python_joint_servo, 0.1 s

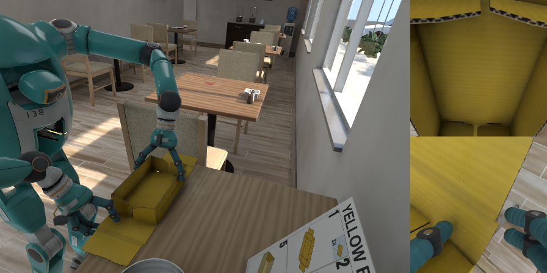R joints 60 63 -81 120 -150 52 66, 445 -162 7, 49 24 -84, -76 -35 -55, 50, tips 0 -34 146, 12 33 147, -12 33 147. L joints 83 41 -83 81 -82 58 52, 508 42 55, -1 -34 -94, 100 -1 -1, 126, tips 0 82 142, 12 -81 142, -12 -79 143. Torso joints 479. Base. Camera 818 -531 553, -24 84 -48, 95 30 6
right.servo_j([1.046, 1.099, -1.411, 2.093, -2.617, 0.902, 1.145])
right.gripper.move(0.050)
right.move_thumb(0.000, -0.034, 0.146)
right.move_index(0.012, 0.033, 0.147)
right.move_middle(-0.012, 0.033, 0.147)
left.servo_j([1.453, 0.718, -1.449, 1.412, -1.431, 1.011, 0.899])
left.gripper.move(0.126)
left.move_thumb(0.000, 0.082, 0.142)
left.move_index(0.012, -0.081, 0.142)
left.move_middle(-0.012, -0.079, 0.143)
torso.move(0.479)
base.move(0.000, 0.000, 0.000)

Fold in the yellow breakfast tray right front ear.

right.servo_j([1.071, 1.078, -1.406, 2.024, -2.565, 0.874, 1.102])
right.gripper.move(0.051)
left.servo_j([1.451, 0.716, -1.450, 1.411, -1.432, 1.009, 0.900])
left.move_thumb(0.000, 0.080, 0.142)
left.move_index(0.012, -0.079, 0.143)
left.move_middle(-0.012, -0.077, 0.144)
